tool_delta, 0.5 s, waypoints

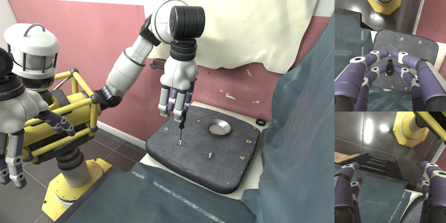R -445 490 445, 0 100 0, 24 0 97, 202, tips 29 -117 235, 29 116 235, -29 116 235, -29 -116 235. L 33 428 604, -6 99 9, 38 -6 92, 11, tips 29 19 235, 29 -18 235, -29 -23 235, -29 23 235. Camera 672, 0 58 82, 100 0 0

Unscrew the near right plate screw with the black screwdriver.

R500500500i500500500m500500500r500500500 L494519490495502539501t500500500i500500500m500549474r500451474
